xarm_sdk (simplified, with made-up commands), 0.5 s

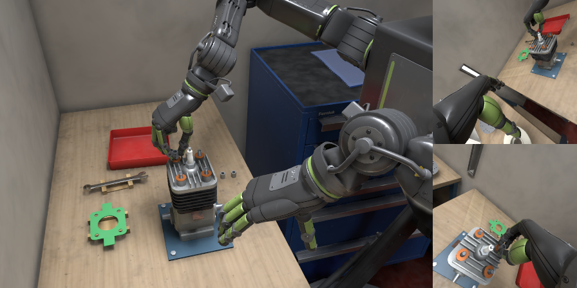R 492 -231 206, -2 0 -100, 100 -7 -2, 4, tips 15 36 124, 24 56 126, 6 55 125, -10 40 59, -21 40 54. L 452 111 276, 0 0 -100, -78 62 0, 96, tips 15 12 123, 21 -106 124, 4 -106 125, -13 -107 122, -28 -104 102. Base. Camera 667 438 706, -31 -76 -57, -93 38 0
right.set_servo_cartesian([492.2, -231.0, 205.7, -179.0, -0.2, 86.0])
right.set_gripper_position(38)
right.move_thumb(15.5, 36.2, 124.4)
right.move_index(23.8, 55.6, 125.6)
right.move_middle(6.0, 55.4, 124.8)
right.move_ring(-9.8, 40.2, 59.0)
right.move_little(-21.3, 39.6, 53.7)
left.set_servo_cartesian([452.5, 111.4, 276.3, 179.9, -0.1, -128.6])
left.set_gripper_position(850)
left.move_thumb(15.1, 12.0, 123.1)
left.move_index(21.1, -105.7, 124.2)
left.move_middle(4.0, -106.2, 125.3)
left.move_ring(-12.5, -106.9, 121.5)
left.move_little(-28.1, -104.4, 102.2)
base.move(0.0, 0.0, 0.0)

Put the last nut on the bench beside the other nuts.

right.set_servo_cartesian([492.6, -232.1, 205.6, -184.1, -0.3, 128.3])
right.set_gripper_position(0)
right.move_thumb(16.1, 50.8, 119.1)
right.move_index(21.9, 47.9, 122.8)
right.move_middle(5.9, 49.9, 122.1)
right.move_ring(-9.8, 41.6, 56.2)
right.move_little(-21.3, 40.7, 51.5)
left.set_servo_cartesian([452.7, 111.2, 276.3, 179.9, 0.0, -128.6])
base.move(0.0, 0.2, 0.0)
